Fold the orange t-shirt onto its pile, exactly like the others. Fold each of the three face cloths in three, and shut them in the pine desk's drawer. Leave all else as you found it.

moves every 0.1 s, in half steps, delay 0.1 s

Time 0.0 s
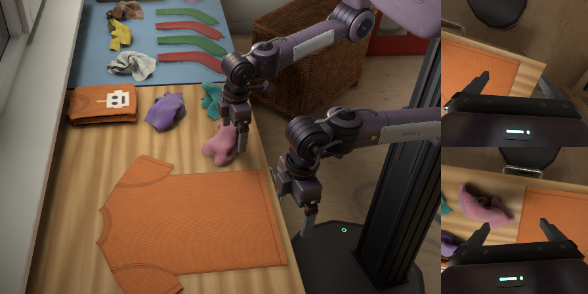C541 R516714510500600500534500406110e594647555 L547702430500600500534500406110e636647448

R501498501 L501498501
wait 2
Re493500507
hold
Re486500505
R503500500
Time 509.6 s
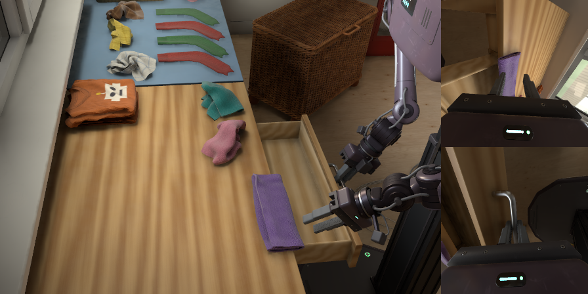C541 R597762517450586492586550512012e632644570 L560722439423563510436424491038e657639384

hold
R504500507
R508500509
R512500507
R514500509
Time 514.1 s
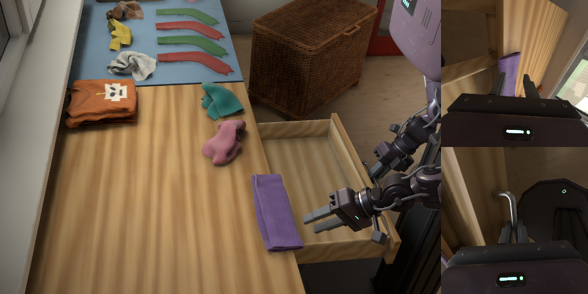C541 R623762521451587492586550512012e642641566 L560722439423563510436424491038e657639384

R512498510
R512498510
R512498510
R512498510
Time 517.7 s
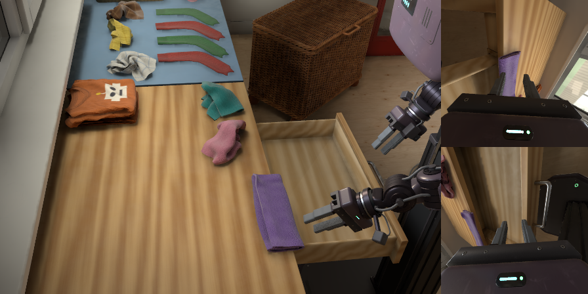C541 R620729517442580486579560512030e643628582 L561722440421560509439421491038e657640386

R420482465494496514500e473518501 L501508507498500507500
R422484466494498514500e473520498 L503512509498500507500
R425490466493498512500 L504512510500500506500
R429496468493496512500 L505510509500498506500
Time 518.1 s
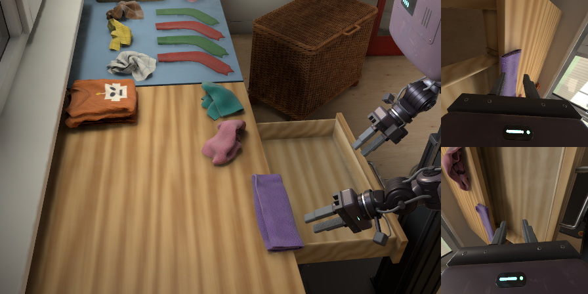C541 R600724509433572480572569511035e637632582 L561725442417556509444418492038e657642390

R430500469494496514500 L504510504498498507500
R430504469497496514500 L503510506498500507500
R429510468497496514500 L503510506
R429514468494496514500 L504512504498500504500
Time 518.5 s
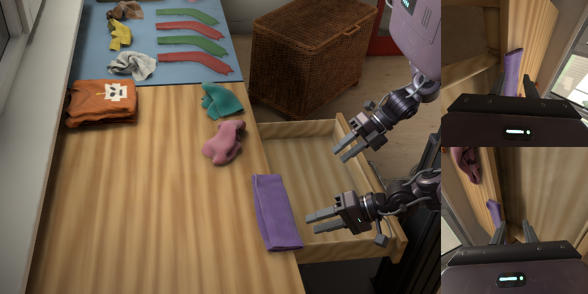C541 R587724503428565476565576510035e634636579 L562727444415552508447415492038e657644393

R430516469494496514500 L504514504500500506500
R434516471494496514503 L504514507500500506500
R441518473494494514500 L503514506500500506500
R448518477497494514500 L501514504500500506500
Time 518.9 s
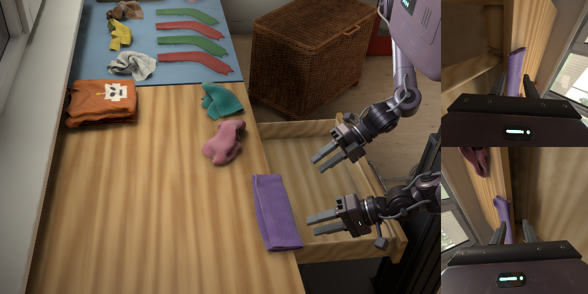C541 R571728496422556471556583509035e629643574 L563730445413549508450413493038e657645396

R457520483497498511500 L501516501498500504500
R465520486495498510500 L501516501498500504500
R472522488497498508500 L500516503500500506500
R476522489500500508500 L500518503500500506500
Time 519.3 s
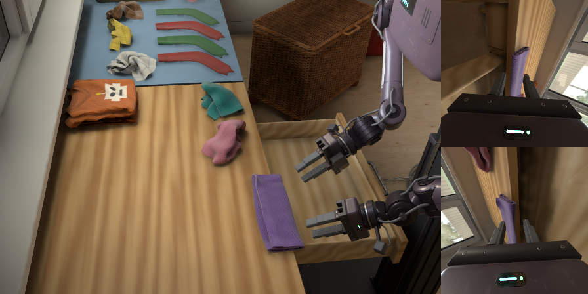C541 R560733492418546467547588507038e625649566 L563734446411545507454411493038e656648400

R479524492500500506500 L499520501500500506500
R485524495500500506500 L497520500498500504500
R493516498 L497512500
L500504500499500501500
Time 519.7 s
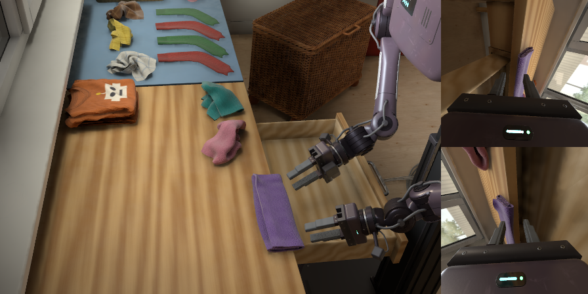C541 R556738490416542467543590507038e624651560 L562738446410542507458410494038e654650404

hold
hold
R489498494499500501500 L489498502
R478496488 L476498503
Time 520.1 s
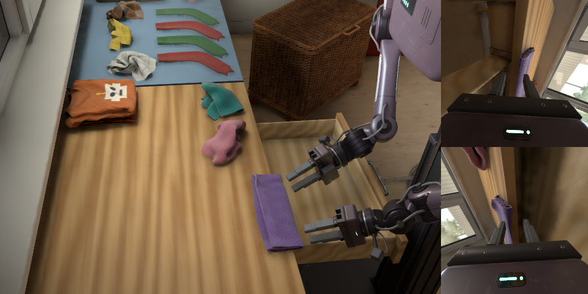C541 R556739490415542467542590507038e623652559 L562738446409541507458409494038e653650404

R475496488 L472498502503502500500
R478496491 L476498501
R478498494499500501500 L479498498
R477498496 L479498498
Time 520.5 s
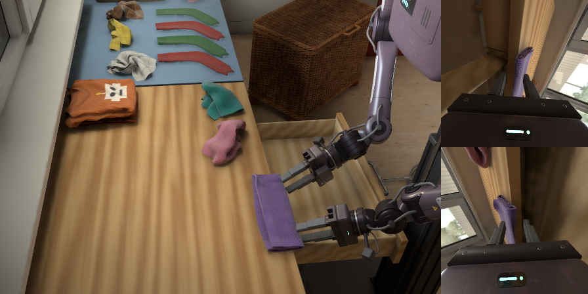C541 R551738488415542467542591507038e621653558 L557738446409541508458409494038e651651404

R482500498 L482500498
R484500498499500499492 L484500498500500500493
R490500498 L489500497
R494500500 L494502497
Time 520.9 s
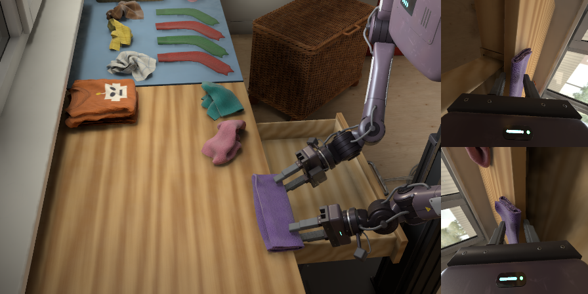C541 R547738487415541467542591506038e619653557 L552738446409541508458409494038e649652404

hold
hold
R500500500501500501484 L503498500500500500484
L501500501
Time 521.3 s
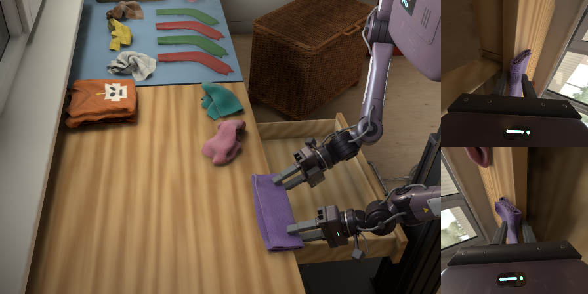C541 R546738487415541467542591505030e619653557 L551738446409541508458409494031e648652404

R503500500500500500500
L503500500500500500497
L503500500
hold
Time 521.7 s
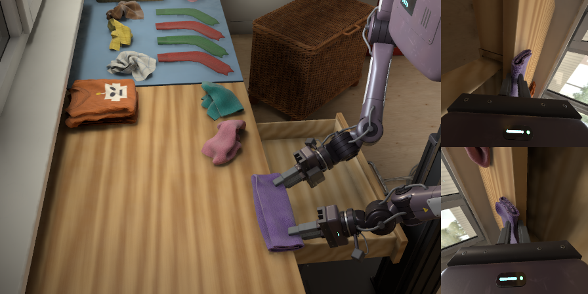C541 R546738487415541467541591506015e619653557 L552738446409541508458409494013e648652404

R501500501500500500493 L501500501500500500493
R500500500500500500493 L501500501500500500493
R500500500500500500493
hold
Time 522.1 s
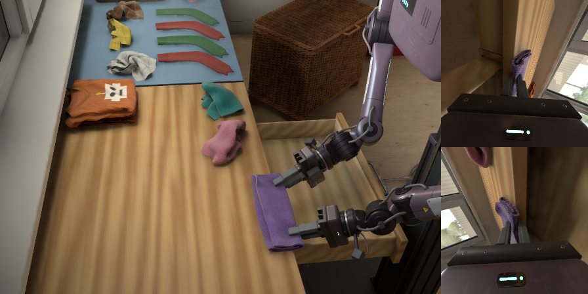C541 R546738487415541467541591506015e619653557 L551738446409541508458409494008e648652405

hold
R500498500500500500495
R500500500500500500495
R500500500500500500495
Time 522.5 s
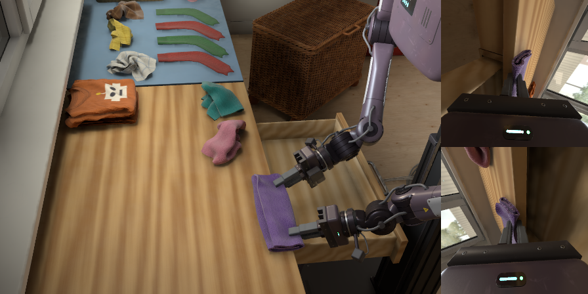C541 R546738487415541467542591506009e619653557 L552738446409541508458409494008e648652405

hold
hold
hold
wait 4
R501496501 L503494500499500501500
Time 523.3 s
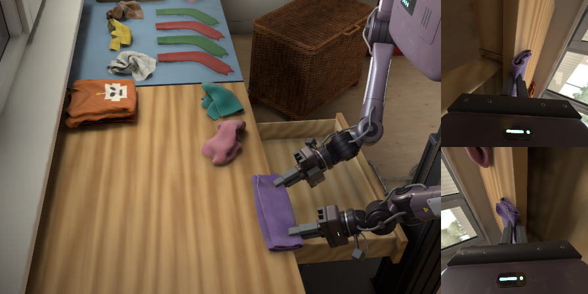C541 R546738487415541467541591505008e619653557 L552738446409541508458409494008e648652405

R503490503 L504486502
R505488506501498501500 L505484506
R507488507 L505486509500500503500
R508488512e498494516 L508488512
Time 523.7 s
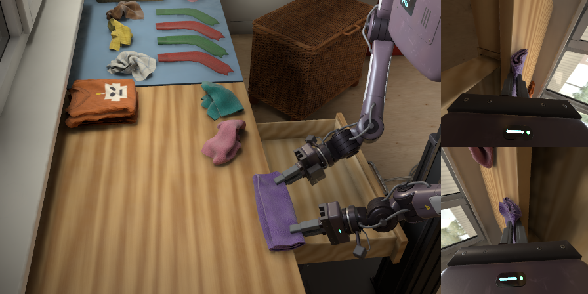C541 R546736488415541466541591506007e619653559 L552736447409541508459409494008e649652404

R512490519e498492518 L512490519
R516490526e505490523 L518490527
R520492533e511488526 L520492533
R523492539e509486527 L523494539
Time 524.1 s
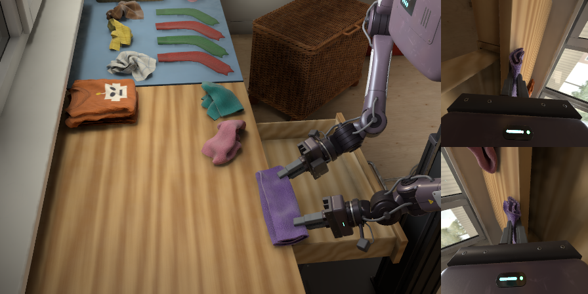C541 R549734494415541466541591506007e620650565 L556734452409540508459409494008e651651406

R524494540 L523494542
R523496536 L521496537
R519498532 L519498532
R516500529 L518500527
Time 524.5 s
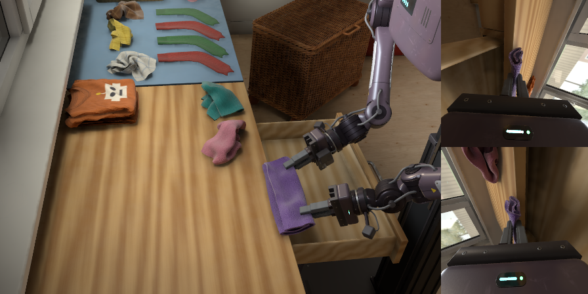C541 R554733501415541466541591506007e621647569 L560733460409540508459409494008e653651410

R518502527 L519502526499500499500
R518504525501500499500 L518504525
R518506522 L516506526501500499500
R516508523500500497500 L516510523
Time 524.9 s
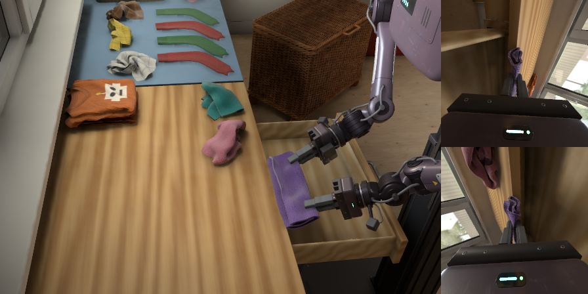C541 R558734507415542466542591507007e623645573 L564734466409541508458409494008e654652416

R516510523 L516510520501500499500
R514512520 L516512520500500497500
R514512517501500499500 L514512517
R510506510 L508506509
